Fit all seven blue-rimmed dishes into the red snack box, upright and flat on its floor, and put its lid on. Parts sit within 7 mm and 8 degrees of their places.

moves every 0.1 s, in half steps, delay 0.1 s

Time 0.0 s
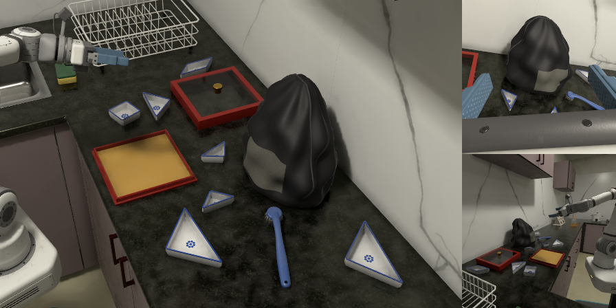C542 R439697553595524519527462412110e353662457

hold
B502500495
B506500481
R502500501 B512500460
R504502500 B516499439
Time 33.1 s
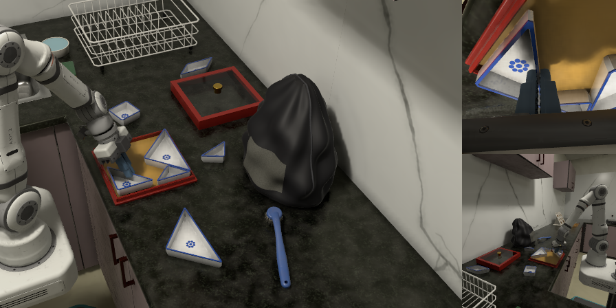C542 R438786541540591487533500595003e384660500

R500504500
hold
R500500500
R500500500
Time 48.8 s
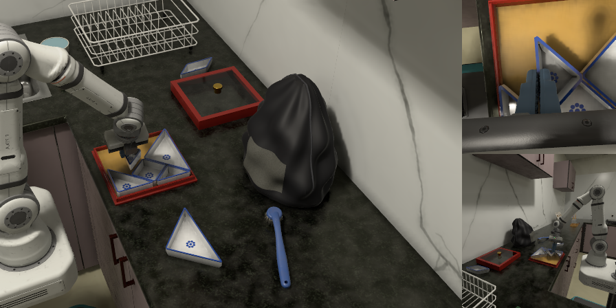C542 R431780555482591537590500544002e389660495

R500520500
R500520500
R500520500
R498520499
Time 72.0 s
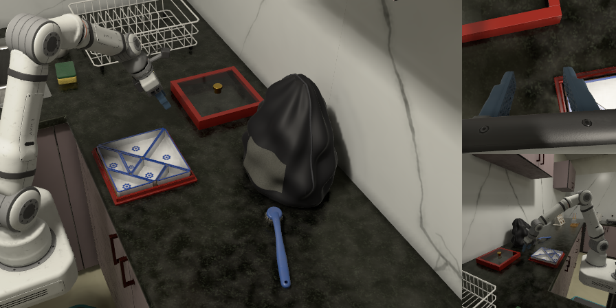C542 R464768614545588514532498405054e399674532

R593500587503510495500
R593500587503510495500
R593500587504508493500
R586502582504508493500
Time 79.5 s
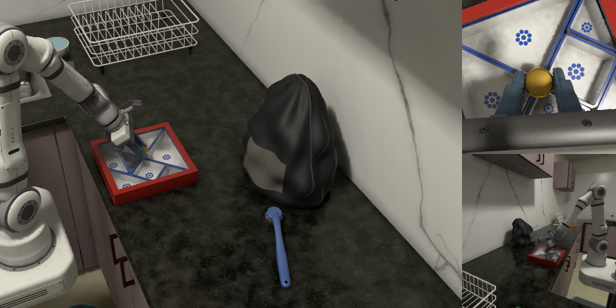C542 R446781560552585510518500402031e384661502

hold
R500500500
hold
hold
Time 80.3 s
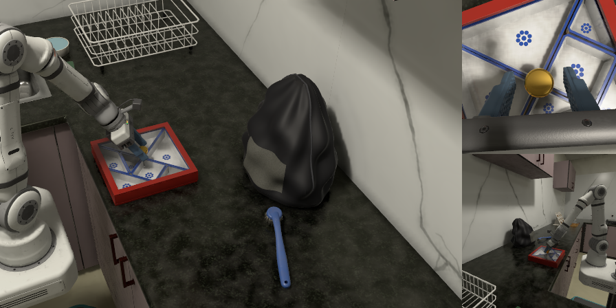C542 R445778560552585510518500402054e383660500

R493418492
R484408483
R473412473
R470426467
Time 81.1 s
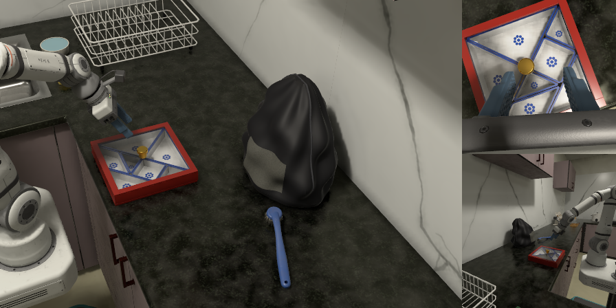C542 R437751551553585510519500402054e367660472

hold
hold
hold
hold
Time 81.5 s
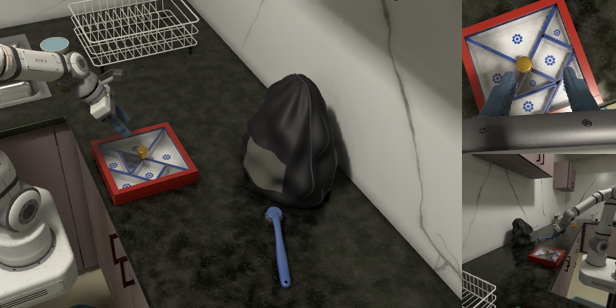C542 R437751551552585510518500402054e367660472

hold
hold
hold
hold
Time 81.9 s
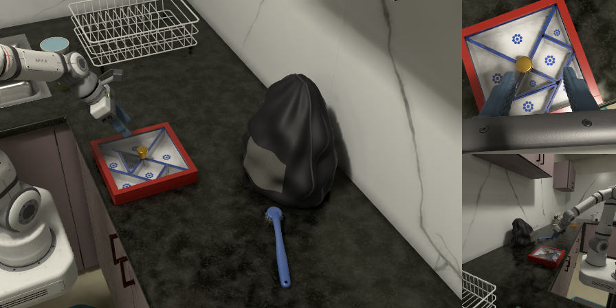C542 R437751551552585510518500402054e367660472

done
